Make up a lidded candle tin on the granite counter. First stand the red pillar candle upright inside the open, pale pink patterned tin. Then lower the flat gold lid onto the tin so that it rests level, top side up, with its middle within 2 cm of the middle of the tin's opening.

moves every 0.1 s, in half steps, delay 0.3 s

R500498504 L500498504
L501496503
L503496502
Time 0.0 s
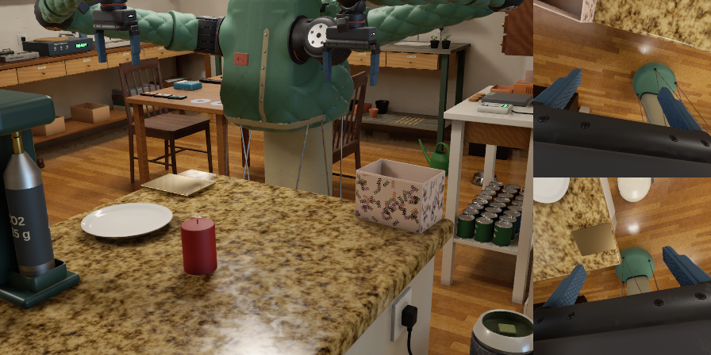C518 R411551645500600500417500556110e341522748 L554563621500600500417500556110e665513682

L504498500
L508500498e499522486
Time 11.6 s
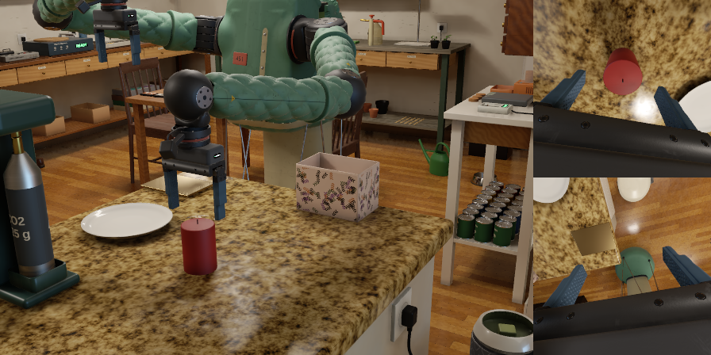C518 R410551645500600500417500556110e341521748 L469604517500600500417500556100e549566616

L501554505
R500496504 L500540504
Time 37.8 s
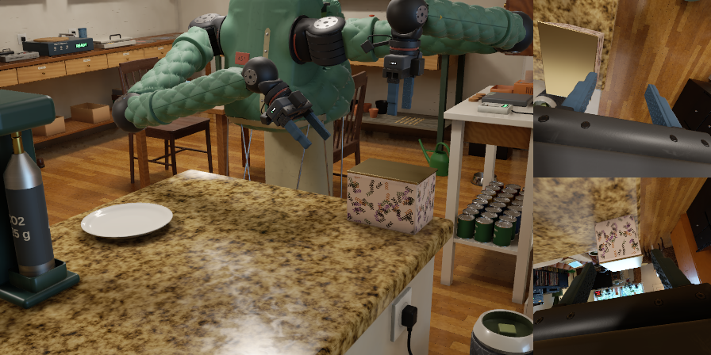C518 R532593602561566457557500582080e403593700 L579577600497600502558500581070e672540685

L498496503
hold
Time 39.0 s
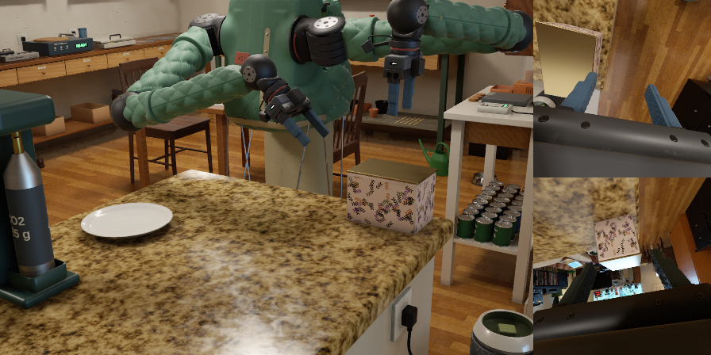C518 R533593602561567457557500582080e403593700 L580577600497600502558500581070e672540685

hold
hold
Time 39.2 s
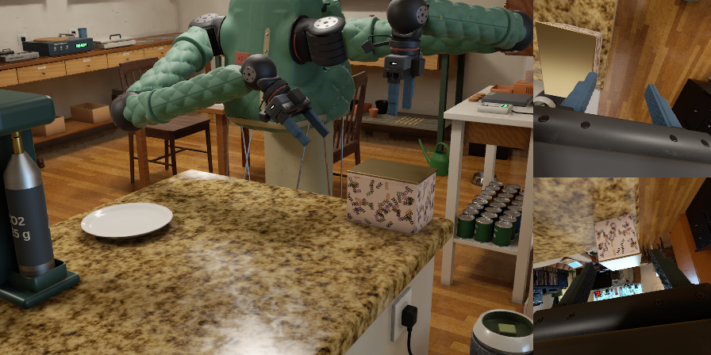C518 R532593602561567457557500582080e403593700 L579577600497600502558500581070e672540685

done
